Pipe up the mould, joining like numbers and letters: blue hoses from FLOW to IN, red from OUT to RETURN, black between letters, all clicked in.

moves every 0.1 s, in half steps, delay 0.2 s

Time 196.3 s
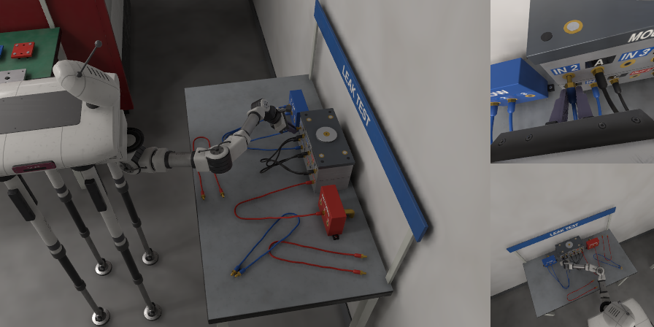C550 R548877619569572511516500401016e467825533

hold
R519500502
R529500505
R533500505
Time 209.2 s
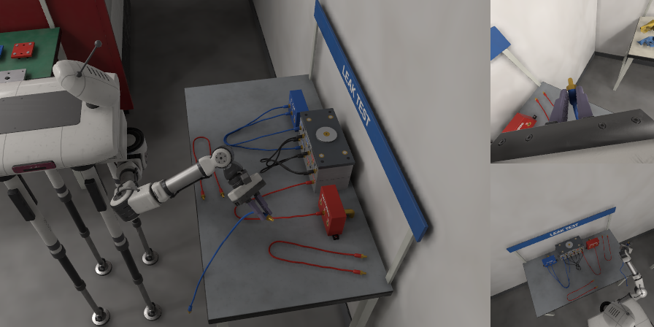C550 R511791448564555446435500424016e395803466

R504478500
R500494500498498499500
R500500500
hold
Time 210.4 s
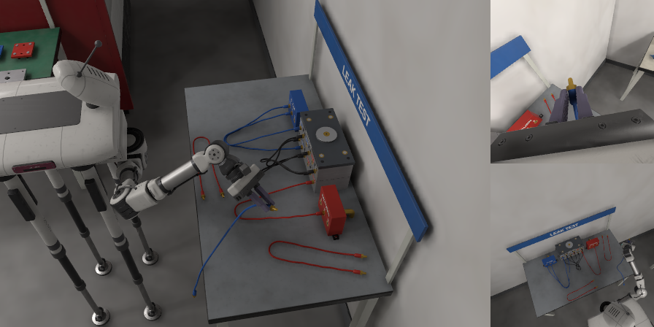C550 R512785448568553449441500419016e396802467

hold
hold
hold
hold
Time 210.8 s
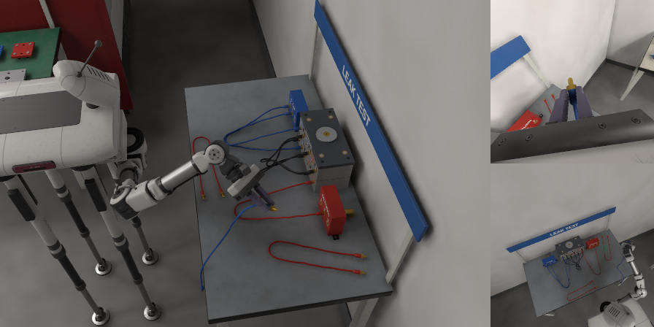C550 R512785448568553449441500419016e396802467

hold
hold
hold
hold
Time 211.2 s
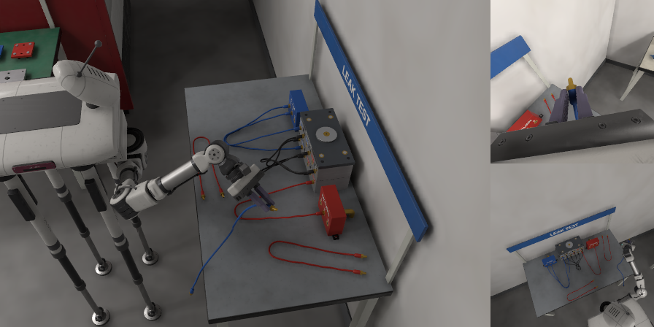C550 R512785448568553449441500420016e396802467

hold
hold
hold
hold
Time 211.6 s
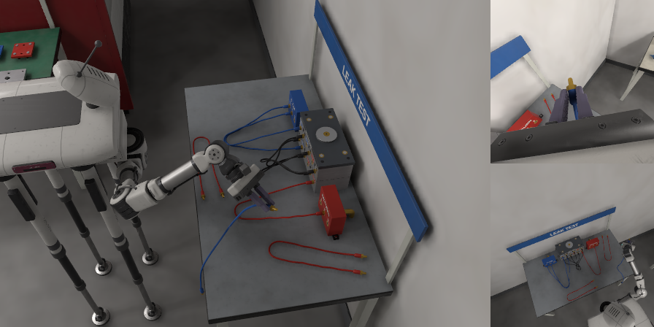C550 R512785448568553449441500419016e396802467

hold
hold
hold
hold
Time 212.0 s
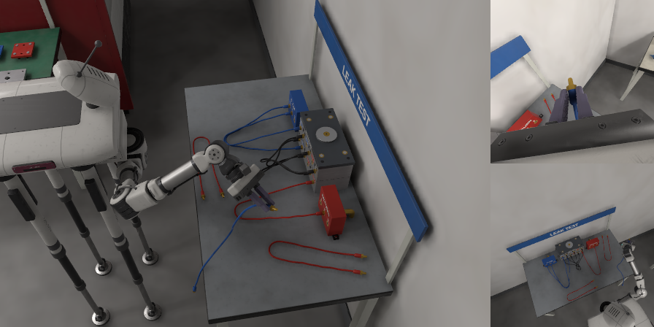C550 R512785448568553449441500420016e396802467

hold
hold
hold
hold
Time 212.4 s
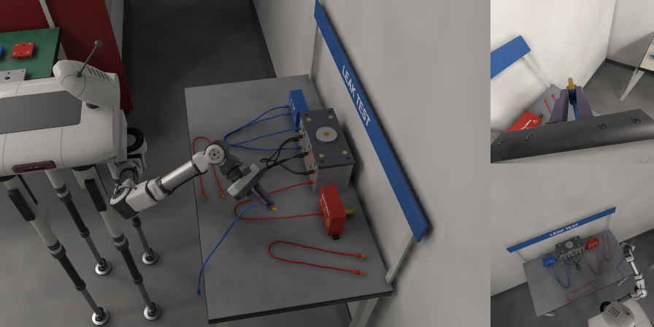C550 R512785448568553449441500420016e396802467

hold
hold
hold
hold
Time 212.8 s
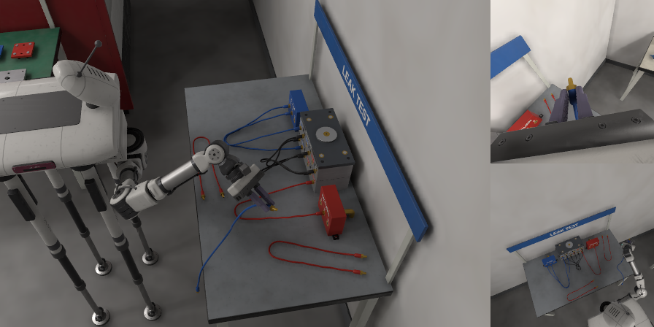C550 R512785448568553449441500420016e396802467

hold
hold
hold
hold
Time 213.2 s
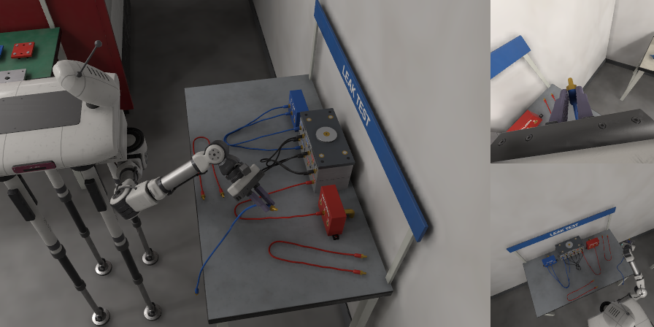C550 R512785448568553449441500419016e396802467

hold
hold
hold
hold
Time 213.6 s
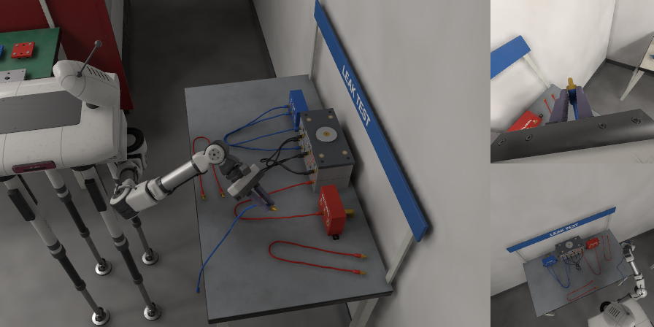C550 R512785448568553449441500419016e396802467

hold
hold
hold
hold
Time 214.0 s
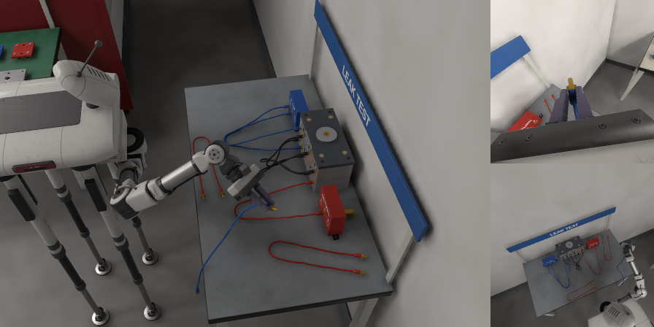C550 R512785448568553449441500420016e396802467

hold
hold
hold
R510482512498498495500
